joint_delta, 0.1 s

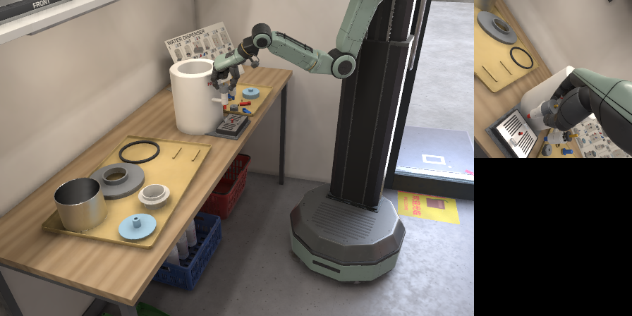R joints 48 10 111 -23 -79 8, 392 -464 1019, -16 -22 -96, 43 -89 13, 20, tips 18 29 149, 20 82 150, 8 54 77, -13 51 69. Torso joints 772. Base. Camera 1676 371 1683, -71 -44 -55, -50 86 -4

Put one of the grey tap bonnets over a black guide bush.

R500499498501498499506t495496500i506503500m500500502r500499502 B500500500
